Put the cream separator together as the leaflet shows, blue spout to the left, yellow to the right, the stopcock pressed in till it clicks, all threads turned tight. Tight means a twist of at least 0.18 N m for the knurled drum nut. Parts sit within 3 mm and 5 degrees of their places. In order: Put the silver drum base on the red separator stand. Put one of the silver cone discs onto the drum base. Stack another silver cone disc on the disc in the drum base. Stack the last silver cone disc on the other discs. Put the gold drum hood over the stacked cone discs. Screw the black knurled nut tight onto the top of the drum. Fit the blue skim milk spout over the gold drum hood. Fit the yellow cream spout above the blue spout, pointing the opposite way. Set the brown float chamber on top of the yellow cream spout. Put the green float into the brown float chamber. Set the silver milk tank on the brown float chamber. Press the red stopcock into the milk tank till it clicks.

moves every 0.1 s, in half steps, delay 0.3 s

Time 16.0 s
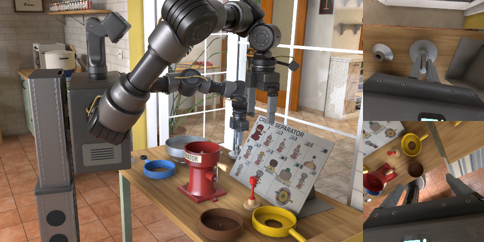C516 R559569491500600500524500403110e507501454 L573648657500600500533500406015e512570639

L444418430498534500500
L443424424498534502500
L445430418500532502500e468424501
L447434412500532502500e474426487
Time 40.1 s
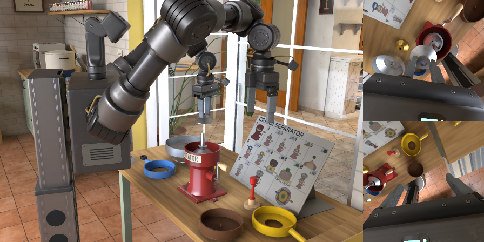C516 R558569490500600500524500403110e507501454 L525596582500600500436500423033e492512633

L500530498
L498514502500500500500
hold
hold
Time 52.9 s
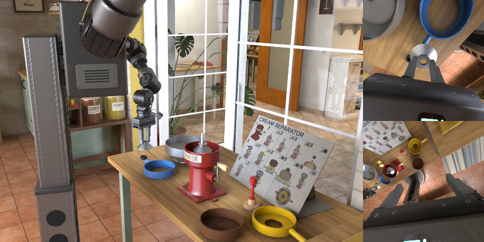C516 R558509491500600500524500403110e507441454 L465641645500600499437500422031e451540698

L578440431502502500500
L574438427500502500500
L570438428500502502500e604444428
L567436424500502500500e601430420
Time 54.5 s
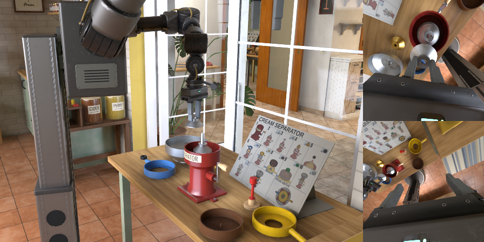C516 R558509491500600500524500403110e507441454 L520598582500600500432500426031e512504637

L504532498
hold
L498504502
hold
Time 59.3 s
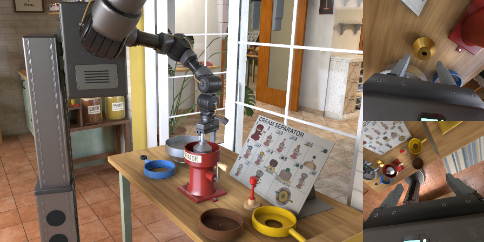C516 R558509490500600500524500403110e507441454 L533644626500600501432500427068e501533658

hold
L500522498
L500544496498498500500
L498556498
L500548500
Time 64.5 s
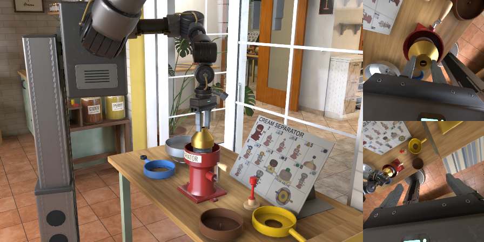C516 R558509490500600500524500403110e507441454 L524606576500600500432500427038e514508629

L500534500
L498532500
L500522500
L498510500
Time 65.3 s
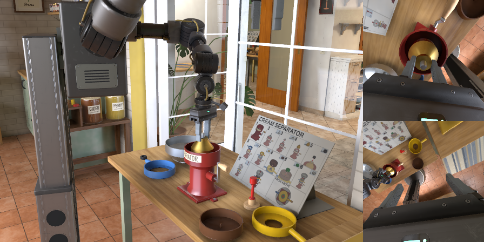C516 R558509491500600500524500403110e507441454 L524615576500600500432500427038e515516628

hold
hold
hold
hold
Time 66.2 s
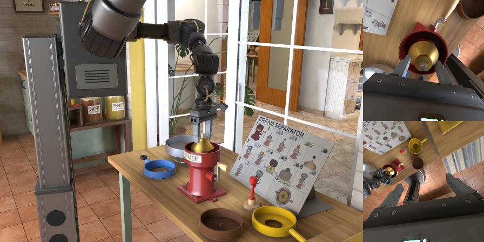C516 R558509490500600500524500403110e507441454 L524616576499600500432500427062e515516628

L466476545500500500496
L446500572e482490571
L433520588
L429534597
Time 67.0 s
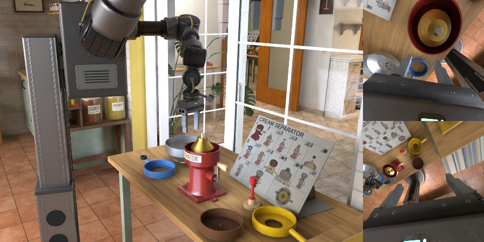C516 R558509491500600500524500403110e507441454 L511612593500600500432500427058e510513646

L431548590e437536584
L433550588e427540587
L435552586e405558593
L433552588
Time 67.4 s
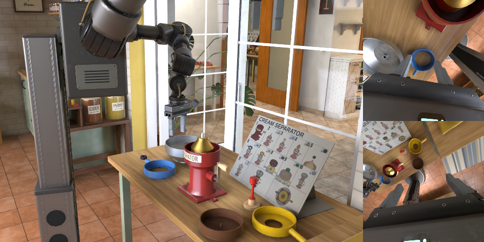C516 R558509490500600500524500403110e507441454 L498621612500600500432500427058e500521664

L433552590
L435554588e379536576
L435556586e368536569
L435556584e372526556
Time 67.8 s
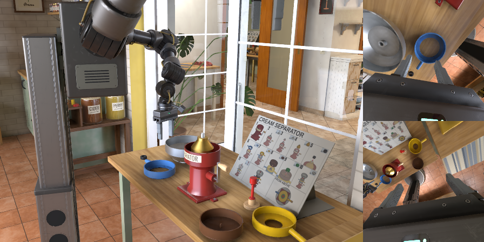C516 R558509491500600500524500403110e507441454 L484632629500600500432499427058e482530682

L435558586e383514544
L437560584e399506533
L441558580e415504523
L452550566e432506514
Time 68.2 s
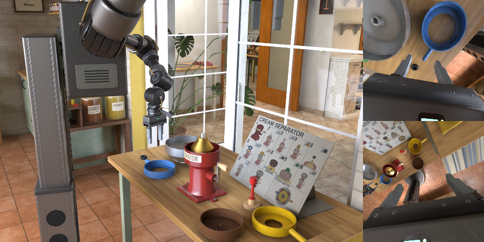C516 R558509491500600500524500403110e507441454 L471643647499600500432499427058e457537696

L466542547e446512508
L479528527
L490516510
L498506502
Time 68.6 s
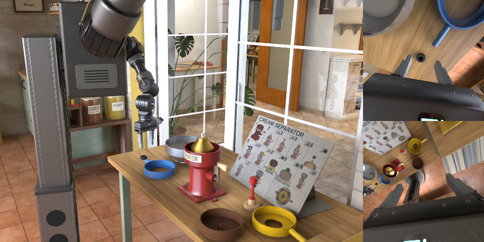C516 R558509491500600500524500403110e507441454 L459654663499600500432499427058e440538701

hold
hold
hold
L500522500
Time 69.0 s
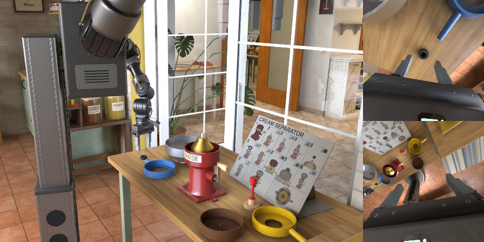C516 R558509491500600500524500403110e507441454 L456659666500600500432500427058e436540702

L500544500
L500554500
L502548500
L500536500
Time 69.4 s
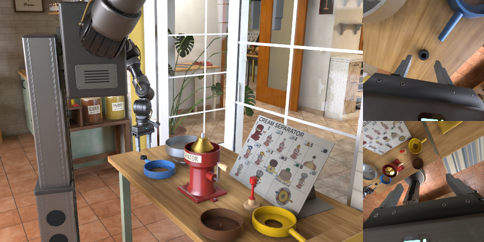C516 R558509491500600500524500403110e507441454 L457661666500600500432500427058e436541701

L498524500
L500512498
hold
L500500500
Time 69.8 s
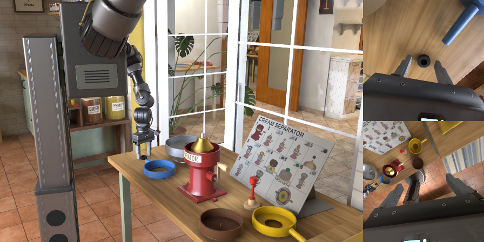C516 R558509491500600500524500403110e507441454 L457670667500600500432500427058e439548698

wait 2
L500500500500500500460
L498500500500500500460
L500500500500500500460
L500498500500500500460
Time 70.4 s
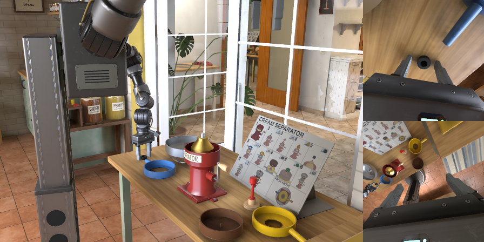C516 R558509491500600500524500403110e507441454 L457671666500600500432500427058e439549698

L500498500500500500460
hold
hold
hold
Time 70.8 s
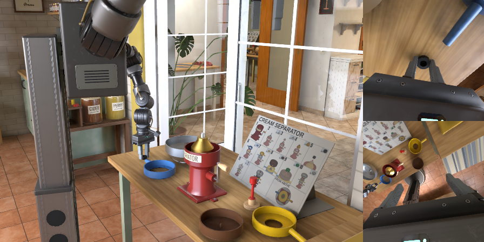C516 R558509491500600500524500403110e507441454 L457671666500600500432500427029e439549698

R502488502500498498500 L500486498
R506470506502494494500e480480513 L502462498
R515470518504488490500 L510434488
R523496531506484486500 L521416471
R531534541505480482500 L532410455e522460509
R538566545509476478500 L546414440
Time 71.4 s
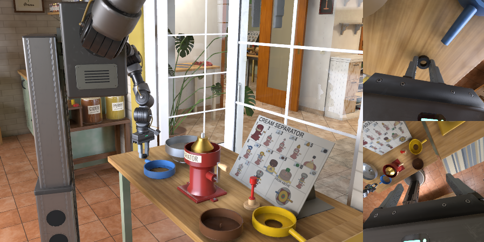C516 R560505491503600501527500404110e504438456 L457666666500600500432500427028e437544700

R536586545511472476490 L554422432
R527596541513470474500e548578438 L557426424
R515596537515470473500 L557432424
R507594534517470475500 L557436422
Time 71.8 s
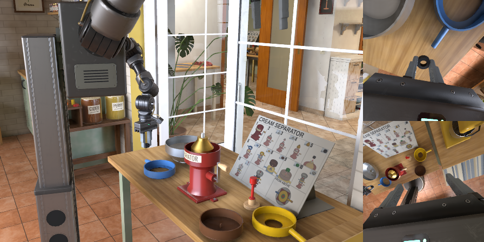C516 R564510499513599505538500408110e508442453 L462651659500600500432500427028e441539701

R501594532519470477500 L559440420500500500500e616482450
R495594528519470477500 L559442420
R487596526519470479500 L561446420
R481594525521470479500e516604439 L561448418
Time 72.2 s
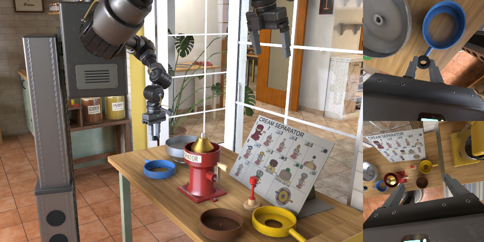C516 R568530507527594518556500417100e516457442 L474637644500600500432500427028e459537696

R475592523521470479500 L561448418e601462422
R469590523523472481500 L561448418e599444415
R463588523523470483500 L563450416e591440409
R461586523523470483500 L561454416e575450411
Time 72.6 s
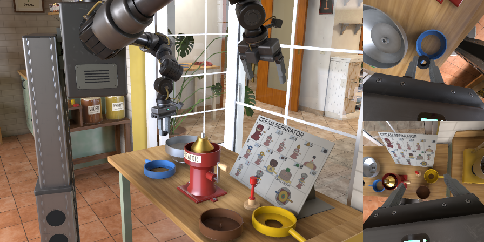C516 R566548512535586536572500431100e520473431 L486626628500600500432500427028e481532683

R457582526526470485500 L561454416e563452412
R455580528526470487500e489562472 L563454416e557440410
R451580532528470487500e487592476 L565456414e551444408
R451576534528470487500e485608478 L565458414e541454413
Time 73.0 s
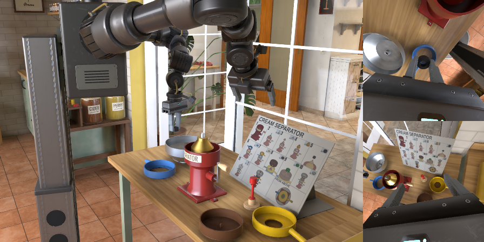C516 R560566517535575556585500447100e520493421 L498616611500600500432500427028e499522666

R447578534528472491500e485614484 L563462414e533468417
R449570536528470491500 L563466416e527472419
R449570542528470493500 L557476424e521484425
R450568548530470493500 L546488440
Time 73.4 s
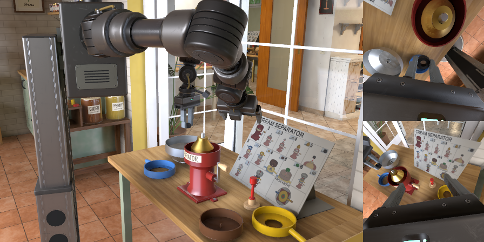C516 R550583525526559577594500467100e517516416 L513606592500600500432500427028e511509643

R450566552530470495500 L529506463
R452560554528470497500 L515518483
R456558558528472499500 L502524498
R460556563528472501500 L498514502
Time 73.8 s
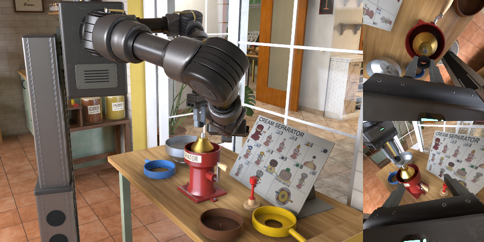C516 R540597533511541590599500487100e520532422 L523602577500600500432500427028e514508631

R466550565526474501500
R472542561522476501500e519568577
R480534553516482503500
R487526540
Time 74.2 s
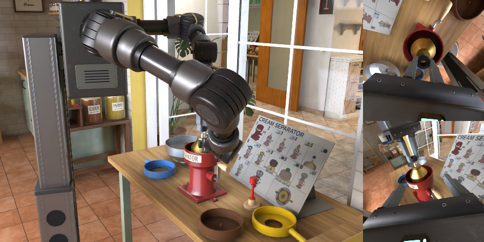C516 R532608543495525597600500505100e524544432 L524606576500600500432500427028e514510630

R495516526502498500500
R496508510
hold
R500500500
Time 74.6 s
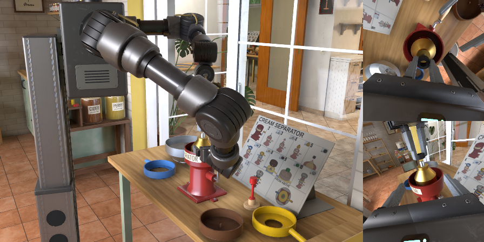C516 R528615555482513597598500518100e526557446 L524605576500600500432500427028e514510630

hold
R500500504 L500502500
R497502524 L500506500
R492506550 L500512500
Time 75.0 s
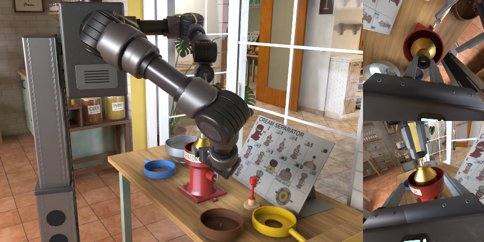C516 R528616555482513597598500518100e526557446 L524605576500600500432500427028e514510630

R487510575 L500518502
R485512583e510528566 L500522502
R486510573e508522560 L500522502
R490506556e506516546 L500518500
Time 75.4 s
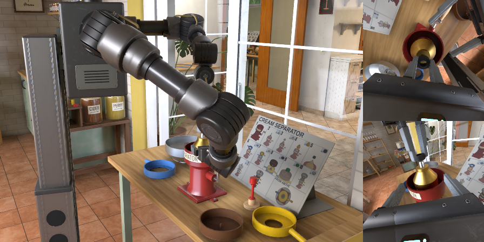C516 R526617564482513597598500518100e527560452 L524607576500600500432500427028e514512630

R491506540e501514534 L498512498
R493504530
R497502518
hold
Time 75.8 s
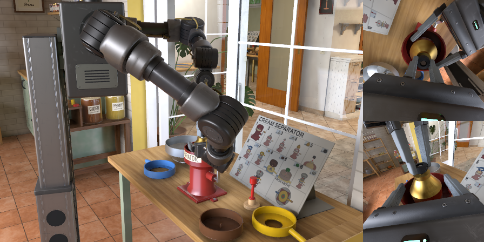C516 R524619576482513597598500518100e528563461 L524611576500600500432500427028e514514629

hold
R502500500500500500460
R500500498500500500460
R500500500500500500460
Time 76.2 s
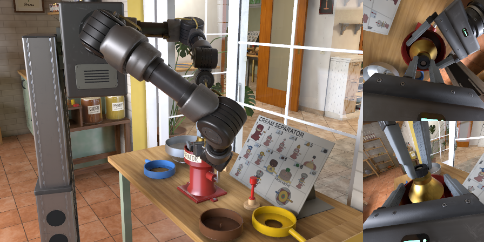C516 R523619579482513597598500518100e528565465 L524611576500600500432500427028e514514629

R500500500
hold
L500504500
hold
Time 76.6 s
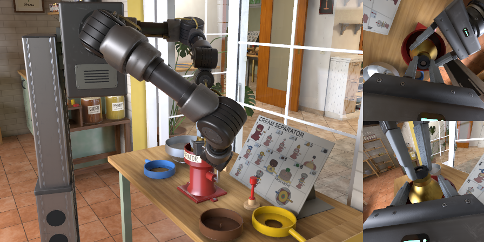C516 R524617579482512598598499518066e528565465 L524611576500600500432500427028e514514629

R500520496494500500492
hold
hold
L500504500500546502500
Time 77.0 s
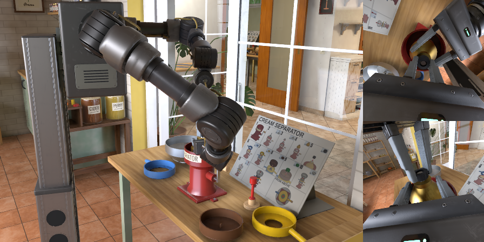C516 R524616579482510598598499518060e528565464 L524611576501600500432500427028e514514630

L500504500500592502500e502478488
L500504500500616502500
L500504500502618502500
L502504500502620502500
L502504500500620502500e501476482
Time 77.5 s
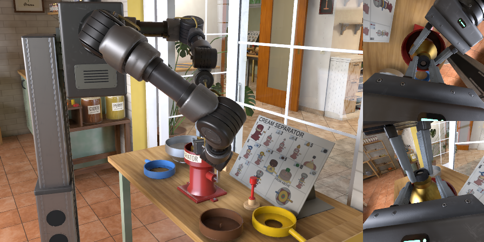C516 R524616579482510598598499518060e528565464 L524611576501600500414500449028e515512629

L502504500500620502500
L502504500500620500500
R500522496 L502504500500618500500e501470478
L502504500500620500500
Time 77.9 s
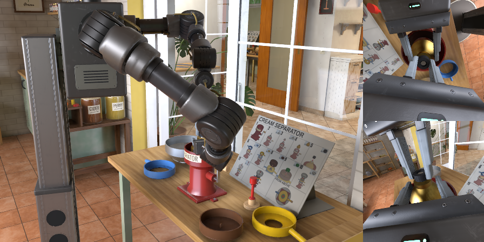C516 R524616579482510598598499518060e528565464 L524611576500600500404500527028e515508626

L502504500500620502500
L502502498500618500500e500492486
L502502498500618502500
L502502498500620502500e500502498
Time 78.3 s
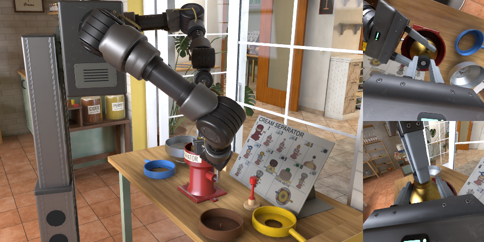C516 R524616579482510598598499518060e528564465 L524611576500600500455500589028e515502622

L502502498500620502500e500504502
L502502498498618500500
L502502498498618502500e500502502
L502502498500618502500
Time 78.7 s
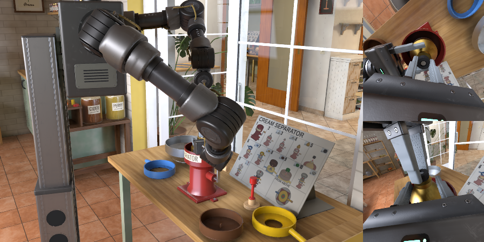C516 R524616579482510598598499518060e528565464 L524611576500600501534499594028e515499620

L502502498500618502500e500504506
L502502498500618502500
L500502498500620500500e500504506
L500502498498620500500
